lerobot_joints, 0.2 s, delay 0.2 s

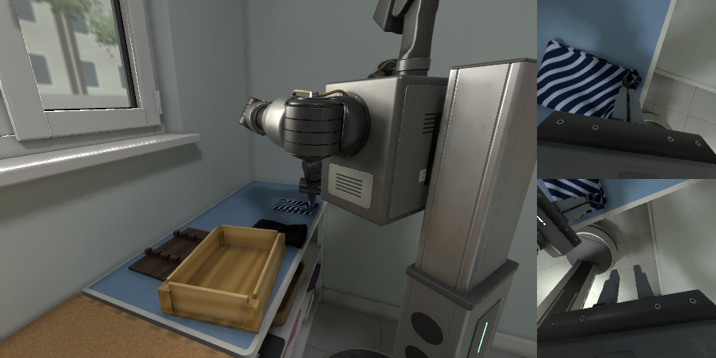R joints 117 27 -119 122 -69 19 -32, 426 -222 183, -12 -8 -99, 54 -84 0, 26. L joints 93 -8 -119 100 -48 -27 -34, 481 -99 41, 37 -30 -88, -72 -70 -6, 2. Torso joints 705. Base. Camera -296 565 456, 83 -48 -29, -50 -86 -2
{"right_j1.pos": 117.4, "right_j2.pos": 27.3, "right_j3.pos": -119.0, "right_j4.pos": 122.2, "right_j5.pos": -68.6, "right_j6.pos": 19.2, "right_j7.pos": -32.3, "right_grip.pos": 24, "left_j1.pos": 93.2, "left_j2.pos": -7.9, "left_j3.pos": -119.1, "left_j4.pos": 99.6, "left_j5.pos": -48.1, "left_j6.pos": -27.5, "left_j7.pos": -33.5, "left_grip.pos": 2, "t1.pos": 704.8, "forward.pos": 0.0, "left.pos": 0.0, "turn_left.pos": 0.0}

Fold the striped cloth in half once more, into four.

{"right_j1.pos": 117.4, "right_j2.pos": 27.3, "right_j3.pos": -119.0, "right_j4.pos": 122.1, "right_j5.pos": -68.6, "right_j6.pos": 19.2, "right_j7.pos": -32.3, "right_grip.pos": 24, "left_j1.pos": 93.2, "left_j2.pos": -8.1, "left_j3.pos": -119.1, "left_j4.pos": 99.2, "left_j5.pos": -48.4, "left_j6.pos": -27.0, "left_j7.pos": -33.7, "left_grip.pos": 26, "t1.pos": 704.9, "forward.pos": 0.0, "left.pos": 0.0, "turn_left.pos": 0.0}
